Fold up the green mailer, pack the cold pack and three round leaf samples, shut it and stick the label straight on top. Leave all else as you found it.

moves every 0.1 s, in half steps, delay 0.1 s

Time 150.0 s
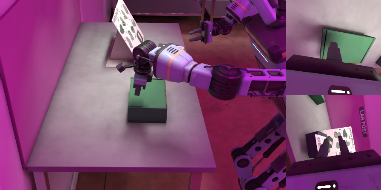C532 R564682683411509456490401501030e665619712 L497690552487597522506479598000e569642498

R498538500501500506500
R496558501502498511500
R493570503502498511500
R485566501502500509500
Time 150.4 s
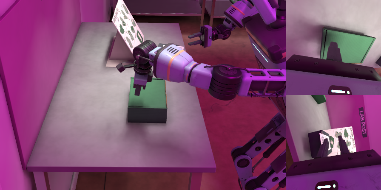C532 R564689683411505456494400501030e661625715 L497690552487597522506479598000e569642498

R475548503501500506493
R469524504501500504500
R466508505
R473502505
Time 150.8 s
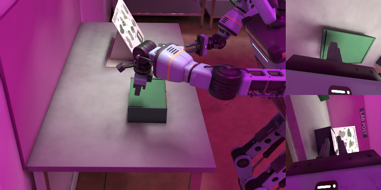C532 R559700684411500455500400500023e651636720 L497690552487597522506479598000e569642498

R483500503
R491500502
hold
hold
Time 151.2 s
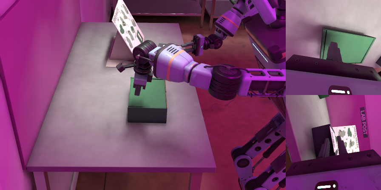C532 R555700684410500455500400500023e649637720 L497690552487597522506479598000e569642498

R500500498500500500477
hold
hold
hold
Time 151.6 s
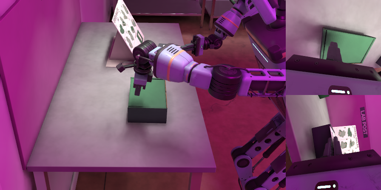C532 R555700684410500455500400500005e649638720 L497690552487597522506479598000e569642498

hold
hold
R502494500
R502484500e517494497
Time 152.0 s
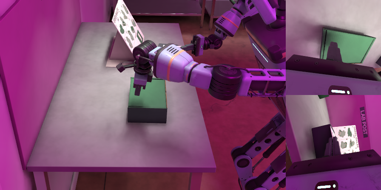C532 R555700684410500455500400500000e649638720 L497690552487597522506479598000e569642498

R506470499
R507456497
R499446485
R486446467500498498500
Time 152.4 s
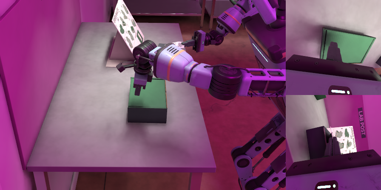C532 R556692684410500455500400500000e654634719 L497690552487597522506479598000e569642498

R469456441498496498500
R455468418498496498500
R449472406498496498500e471544511
R449474406501496496500
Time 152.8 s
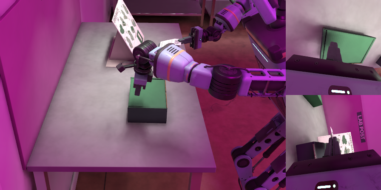C532 R550684672411501454498400500000e655634719 L497690552487597522506479598000e569642498

R456480405501496496500
R463486401498494498500
R465492397498494498500
R468496396501496496500
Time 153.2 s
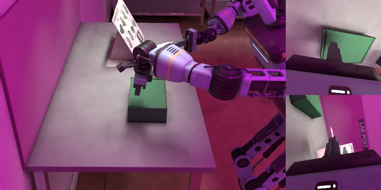C532 R539679648414503450496400500000e643644721 L497690552487597522506479598000e569642498

R468498394501496496500
R468498396
R468496396500498498500e394558469
R470498396501496496500e391546456
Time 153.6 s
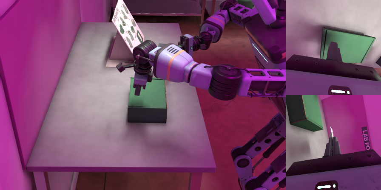C532 R533678628415505448494400500000e622656719 L497690552487597522506479598000e569642498

R470502394501496496500
R470508396501498496500
R472514396499498496500
R476524395499498496500e410538421
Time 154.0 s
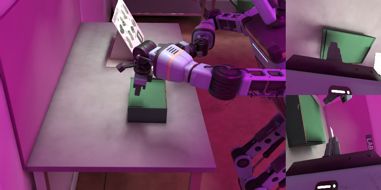C532 R527678605416508446491400500000e599666707 L497690552487597522506479598000e569642498

R476528395499498496500e417534414
R475528399499498496500e428532412
R480524416499498496500
R488516438501500496500
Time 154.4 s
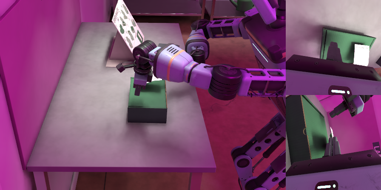C532 R521685579418510444487401500000e581674689 L497690552487597522506479598000e569642498

R494508468500500498500
hold
hold
hold
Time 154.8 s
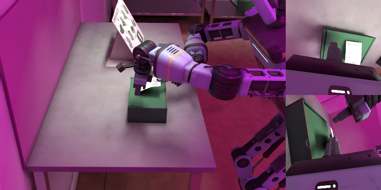C532 R519686573418511444486401500000e576677681 L497690552487597522506479598000e569642498

R500506500500500498500 L500500510
R500510500501500496500 L501500525
R502514502500500492500 L502502541498498500500
R502518502500500490500 L502502549
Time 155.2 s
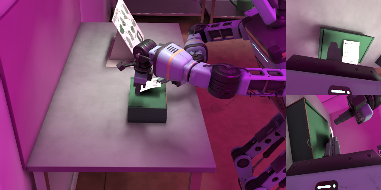C532 R519687573418513444485401500000e576677681 L497690555487597522506479598000e569642500

R502520502500500490500 L502500553e500494543
R502520502500500492500 L502500551502498500500e498492540
R502518502500500492500 L501504545
R500516500500500492500 L501510537
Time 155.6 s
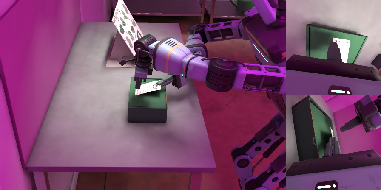C532 R520692574419519444477403500000e576677682 L498690567487597521504479598000e568641509

R498514500499500494500 L500514529
R500514500501500496500 L501516525
R500512500501500496500 L500518522
R500512500499500496500 L500522522
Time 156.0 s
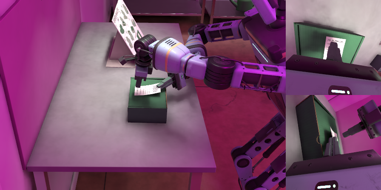C532 R520695574420522444473404500000e576678681 L498693573487597522504479598000e568643515

R500508500 L499530516
R500504500500500498500 L500534510
R500502500 L501532504
L500524500
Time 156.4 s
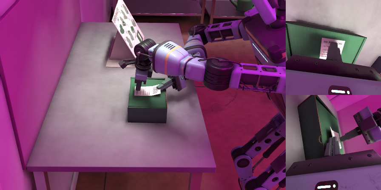C532 R520696574421524444471404500000e577678681 L498700576487597522504479598000e568647519

L498514498
L498512498498500500500
hold
hold
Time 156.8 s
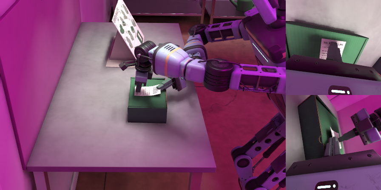C532 R520696574421524444471404500000e577678681 L498701577487597521505479598000e568648519

hold
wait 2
R504500503
R509498508500500500510
R523494517500500500509
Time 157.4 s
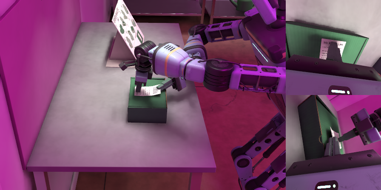C532 R520696574421524444471404501000e577678681 L498701577487597521505479598000e568648520

R533490527 L498510498
R527488538e521482537 L498502498
R519488549 L500492498
R510488563 L513486498
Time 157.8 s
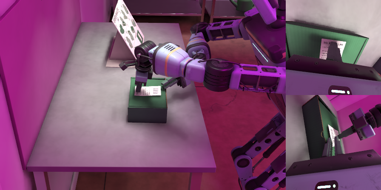C532 R526695580421524444471404500009e580677687 L498701577487597521505479598000e568648520

R506488573 L529486500
R503486576 L541494498
R502488572 L545504499e502490447
R500494549 L533514500
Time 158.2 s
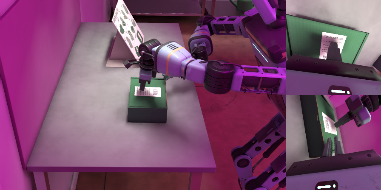C532 R527692595421524444471404500009e591671700 L504699576487597521504480598000e568646512

R500498522 L516518501
R499500506 L504518499500500500500
R497500504
R500498512 L500504498
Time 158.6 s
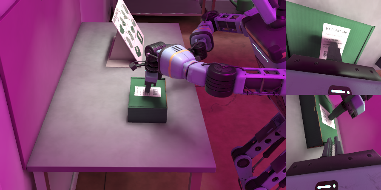C532 R527691601421524444471404500009e596668705 L508701576486597521505479598000e568646507

R500496529 L502496498
R501492555 L516488499
R501488576 L533484500
R503488576 L543492500
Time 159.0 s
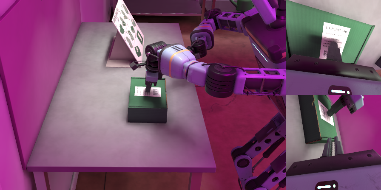C532 R527690608421524444471404500009e602665709 L510700576487597521505479598000e568645506

R502490564 L543506500
R501494537 L527516499
L509518498
R498500502 L500514500
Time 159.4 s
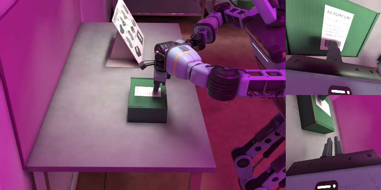C532 R528688621421524444471404500009e613659716 L518701576486597521505480598000e569645500

L500510500
L500510500
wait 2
L500492500
L500472498
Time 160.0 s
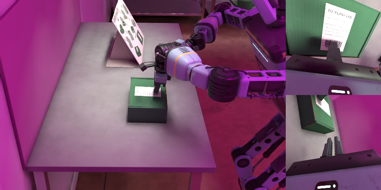C532 R527688622421524444471404500009e614659716 L518702576486597521504479598000e569646500

R502498502 L500446488e504466489
R501494506500500500503 L504434472500500500510e507460477
R501486515 L506442440500500500507e515468446
R500482520500500500514 L508456408500500500519e522482419
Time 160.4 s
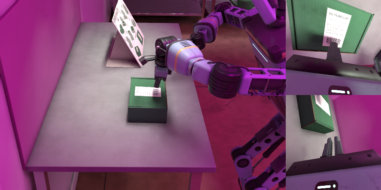C532 R528687622421524444471404500010e614659716 L518692573487597521505480598002e569640497

R500480522 L509460394e531486408
R500480522500500500521 L511464394500500500539e533486415
R500484520 L509470416e529486436
R501488515 L506480440
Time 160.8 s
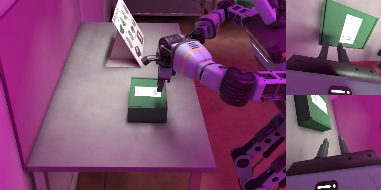C532 R527683627421524444471404500038e619656718 L520683552486597521505479598034e575636479

R500494508 L502490470
hold
L500500500
hold
